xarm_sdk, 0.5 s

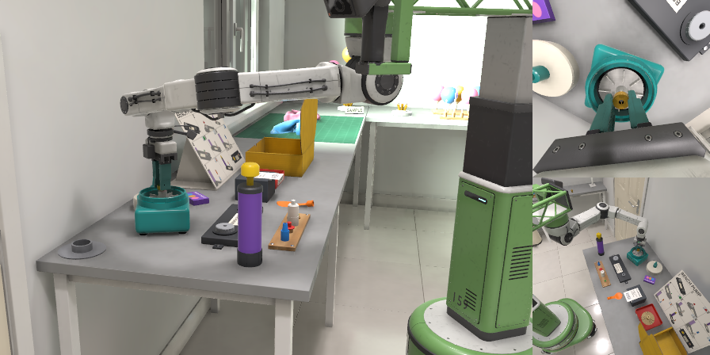R 787 -307 125, 0 0 -100, -31 95 0, 26. Base. Camera 989 1174 537, -31 -92 -26, -95 32 1
arm.set_servo_cartesian([786.7, -306.7, 125.1, 179.9, -0.1, -161.8])
arm.set_gripper_position(237)
base.move(0.0, 0.0, 0.0)

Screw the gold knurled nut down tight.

arm.set_servo_cartesian([786.8, -306.7, 124.6, 179.8, -0.1, -225.0])
arm.set_gripper_position(2)
